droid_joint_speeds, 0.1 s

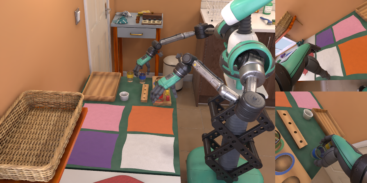R joints 63 58 -72 85 78 -42 -5, 579 -279 845, 1 0 -100, 87 49 1, 66, tips 15 6 124, 24 87 125, 6 87 125, -10 40 66, -22 39 59. L joints 27 77 -11 135 55 -89 61, 426 305 1035, 0 0 -100, -95 -30 0, 96, tips 15 12 123, 21 -106 124, 4 -106 125, -13 -107 122, -28 -104 102. Torso joints 275. Base. Camera 437 1499 1782, 8 -85 -52, -99 -10 1

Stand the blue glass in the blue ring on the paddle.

[0.00, 0.00, 0.00, 0.00, 0.00, 0.00, 0.00, 0.32, 0.000, 0.000, 0.000, 0.000, 0.000, 0.000, 0.000, 0.000, 0.000, 0.000, 0.000, 0.000, 0.000, 0.000, 0.000, 0.00, 0.00, 0.00, 0.00, 0.00, 0.00, 0.00, 0.00, 0.000, 0.000, 0.000, 0.000, 0.000, 0.000, 0.000, 0.000, 0.000, 0.000, 0.000, 0.000, 0.000, 0.000, 0.000, 0.000, 0.000, 0.000, 0.00]
